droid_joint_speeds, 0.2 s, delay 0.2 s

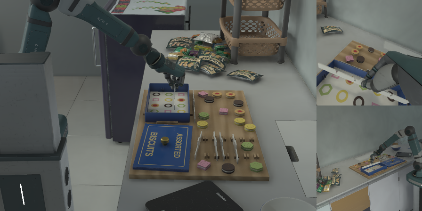R joints 74 10 119 10 34, 241 -503 101, 37 -5 -93, -18 -98 -2, 0, tips 15 39 125, 17 52 126, 6 45 64. Torso joints 535. Base. Camera -1314 -429 783, 90 0 -44, -1 -100 -1

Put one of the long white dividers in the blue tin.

[0.01, 0.04, 0.04, -0.09, -0.02, 1.00, 0.000, 0.000, 0.000, 0.000, 0.000, 0.000, 0.000, 0.000, 0.000, 0.000, 0.000, 0.000, 0.00]
